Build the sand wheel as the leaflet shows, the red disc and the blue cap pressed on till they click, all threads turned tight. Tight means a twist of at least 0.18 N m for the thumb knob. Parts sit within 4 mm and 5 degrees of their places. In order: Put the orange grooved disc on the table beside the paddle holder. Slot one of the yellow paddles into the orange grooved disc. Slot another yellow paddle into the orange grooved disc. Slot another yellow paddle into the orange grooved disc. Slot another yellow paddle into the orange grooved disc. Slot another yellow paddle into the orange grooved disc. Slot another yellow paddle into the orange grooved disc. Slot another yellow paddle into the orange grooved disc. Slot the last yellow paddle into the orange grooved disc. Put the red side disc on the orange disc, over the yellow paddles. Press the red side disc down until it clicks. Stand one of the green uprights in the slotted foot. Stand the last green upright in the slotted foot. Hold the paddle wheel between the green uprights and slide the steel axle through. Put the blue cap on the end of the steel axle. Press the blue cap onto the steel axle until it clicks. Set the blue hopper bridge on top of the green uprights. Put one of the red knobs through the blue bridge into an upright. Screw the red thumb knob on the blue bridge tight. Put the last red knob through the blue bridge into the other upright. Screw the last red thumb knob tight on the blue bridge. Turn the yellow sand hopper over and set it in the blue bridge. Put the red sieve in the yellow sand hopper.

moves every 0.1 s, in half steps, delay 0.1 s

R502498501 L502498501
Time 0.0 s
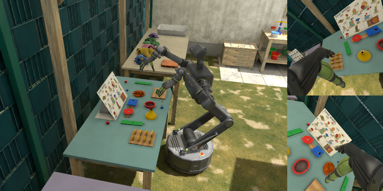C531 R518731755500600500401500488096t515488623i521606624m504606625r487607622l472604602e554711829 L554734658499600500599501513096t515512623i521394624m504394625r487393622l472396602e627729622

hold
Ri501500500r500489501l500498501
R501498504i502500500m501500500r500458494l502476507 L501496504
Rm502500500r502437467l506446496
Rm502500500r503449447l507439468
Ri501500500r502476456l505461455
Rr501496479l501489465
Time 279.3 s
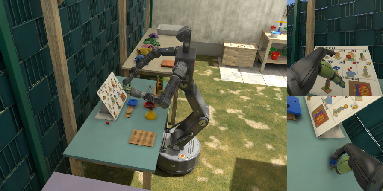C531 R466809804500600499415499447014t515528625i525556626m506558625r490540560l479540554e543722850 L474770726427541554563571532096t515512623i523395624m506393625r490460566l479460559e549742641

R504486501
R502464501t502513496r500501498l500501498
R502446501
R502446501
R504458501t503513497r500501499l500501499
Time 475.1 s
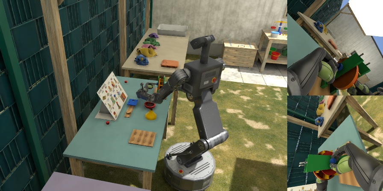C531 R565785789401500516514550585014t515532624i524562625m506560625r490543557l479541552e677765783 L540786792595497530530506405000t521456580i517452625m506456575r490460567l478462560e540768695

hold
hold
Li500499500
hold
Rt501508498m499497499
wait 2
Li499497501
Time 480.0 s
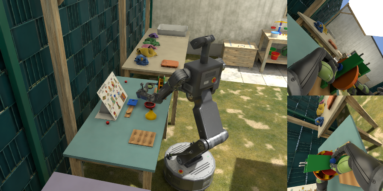C531 R565785789401500516514550585014t515532624i524562625m506560625r490543557l479541552e677765783 L540786792595497530530506405000t521456580i517452624m506456575r490460567l478462560e540768695

Li500502499
Li500501500
hold
hold
Li501503499
Rt500505499i500498499m500499500
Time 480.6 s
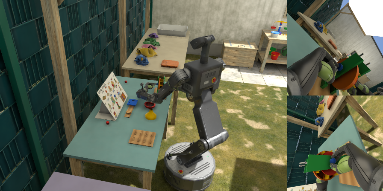C531 R565785789401500516514550585014t515532624i524562625m506560625r490543557l479541552e677765783 L540786792595497530530506405000t521456580i517453624m506456575r490460567l478462560e540768695

Rt500501500i500499500
Rt500498500i500502500m500502500 Li500502499
Rt500496500i500504500m500504500
Rt500492500i500508500m500510500r500499501l500499501 L499498498i500502499
Rt500492500r500500503l500499504 L492498500
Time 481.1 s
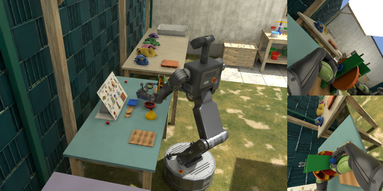C531 R565785789401500516514550585018t515530625i524564625m506562625r490543557l479541552e677765783 L540786792595497530530506405000t521456580i518456623m506456575r490460567l478462560e540768695

R506496498t500495500r500498506l500499503 L484496502i500499501
R516496498 L482496503i499498501
R528498495r499500503l501498503 L486496502i499497501
R534496495499500498500r500500502e525490508 Li499497501
R532496496r500500502l500499503 L499496498
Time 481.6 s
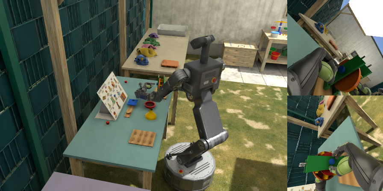C531 R568785788401500516514550585033t515522625i524571626m506570625r490541563l479540555e680764783 L536786793595497530530506405000t521456580i518455624m506456575r490460567l478462560e538766698

R518496497t500501500
Rr500500502
Rl500500501
hold
hold
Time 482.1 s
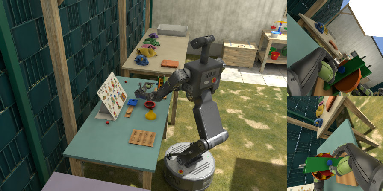C531 R572785788401501516515550585032t515523625i524571626m506570625r490541566l478539559e683763784 L536786793595497530530506405000t521456580i517452625m506456575r490460567l478462560e537765698

hold
Rt509504500i500508501m501503501r500499500
Rt535520495i501527499m501516504r500498510l501500504
Rt550540481i502551488m500548500r497518543l498504524
Rt542557464i502559474m498564488r491568551l489534544
Rt509562455i501543475m498562474r493600521l484572531
